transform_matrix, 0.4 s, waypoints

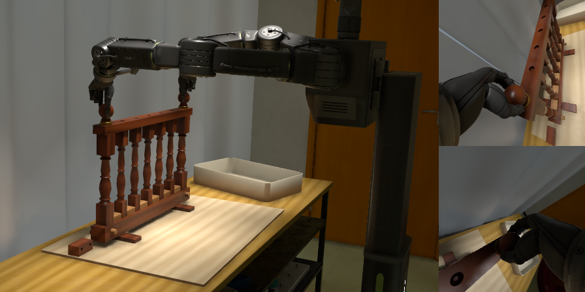R 708 -238 420, -1 1 -100, 45 -89 -1, 36, tips 12 15 104, 21 63 105, 5 65 105, -9 36 47, -18 35 42. L 702 257 420, 0 0 -100, -73 69 0, 36, tips 13 -15 104, 21 -64 105, 6 -63 105, -9 -35 48, -18 -34 43. Base. Camera -314 1681 658, 40 -90 -19, -91 -42 4
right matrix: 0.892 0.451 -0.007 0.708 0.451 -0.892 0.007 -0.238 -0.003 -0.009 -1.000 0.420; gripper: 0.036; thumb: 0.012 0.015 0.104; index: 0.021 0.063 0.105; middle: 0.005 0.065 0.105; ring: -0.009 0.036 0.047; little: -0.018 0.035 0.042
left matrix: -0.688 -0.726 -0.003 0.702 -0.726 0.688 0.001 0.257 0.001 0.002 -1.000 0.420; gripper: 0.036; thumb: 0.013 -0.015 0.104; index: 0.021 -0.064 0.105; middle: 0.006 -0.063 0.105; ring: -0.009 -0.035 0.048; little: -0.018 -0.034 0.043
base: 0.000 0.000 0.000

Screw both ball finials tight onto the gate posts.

right matrix: 0.804 0.594 -0.001 0.706 0.594 -0.804 0.003 -0.239 0.001 -0.003 -1.000 0.422; gripper: 0.038; thumb: 0.012 0.014 0.104; index: 0.021 0.064 0.105; middle: 0.005 0.067 0.106; little: -0.018 0.034 0.043
left matrix: -0.554 -0.832 -0.001 0.701 -0.832 0.554 0.001 0.257 0.000 0.001 -1.000 0.422; gripper: 0.038; thumb: 0.013 -0.014 0.104; index: 0.021 -0.066 0.106; middle: 0.006 -0.065 0.105; ring: -0.009 -0.035 0.047
base: 0.000 0.000 0.001
